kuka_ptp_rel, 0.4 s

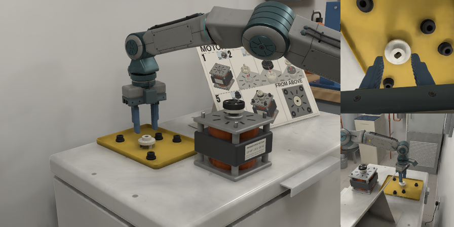R joints -32 63 -38 49 34 76 -159, 717 211 64, 0 -1 -100, -29 -96 1, 43. Torso joints 492. Camera -86 934 423, 67 -68 -29, -72 -69 -2

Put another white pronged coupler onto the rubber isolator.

PTP_REL {A1 -0.54, A2 1.38, A3 -0.85, A4 1.16, A5 1.58, A6 -1.80, A7 -0.86}
